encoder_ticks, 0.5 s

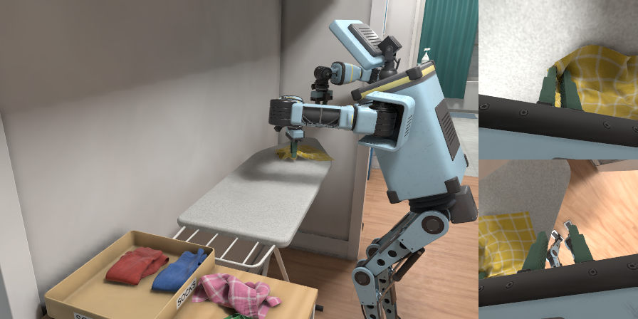R joints 132 52 -98 106 -78 93 -102, 481 -269 1031, -1 0 -100, -41 -91 0, 33. L joints 119 28 -100 107 91 -80 122, 457 88 916, 1 -1 -100, 69 -72 1, 9. Torso joints 422. Base. Camera -264 1605 1466, 53 -79 -33, -83 -55 -1
3555,2645,933,3257,1164,3106,882,33,3404,2366,906,3266,3082,1137,3441,9,422,0,0,2048

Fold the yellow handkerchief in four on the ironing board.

3555,2645,933,3257,1164,3106,882,33,3400,2404,910,3215,3083,1128,3211,5,422,0,0,2048
